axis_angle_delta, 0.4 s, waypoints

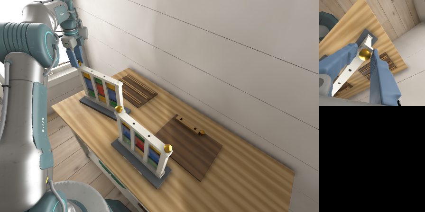R 533 524 1015, 1 1 -100, 87 49 1, 38. Base. Camera 141 -202 1500, 60 32 -73, 56 -82 11

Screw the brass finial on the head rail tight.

position: -1.2 0.9 0.0; rotation: -0.01 0.00 1.00 50.7
base: 0.0 0.0 0.0
